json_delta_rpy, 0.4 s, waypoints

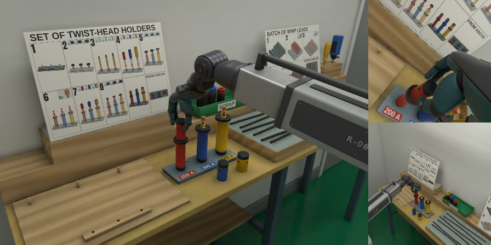R 736 4 179, 0 0 -100, 99 -14 0, 38, tips 15 21 122, 23 74 123, 6 73 123, -8 32 78, -18 32 70. Base. Camera 145 581 572, 64 -64 -43, -71 -71 1

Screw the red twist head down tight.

{"arm": {"position": {"x": -0.2, "y": 0.2, "z": -0.1}, "rotation": {"roll": -0.3, "pitch": -0.5, "yaw": 0.1}, "grip": 0.30, "thumb": {"thumb_x": 0.0, "thumb_y": 4.0, "thumb_z": 0.0}, "index": {"index_x": 0.0, "index_y": -7.2, "index_z": 0.0}, "middle": {"middle_x": 0.0, "middle_y": -4.5, "middle_z": 0.0}, "ring": {"ring_x": 0.0, "ring_y": -0.3, "ring_z": -1.2}, "little": {"little_x": 0.4, "little_y": -0.4, "little_z": -0.9}}, "base": {"forward": 0.0, "left": -0.3, "turn_left": 0.0}}
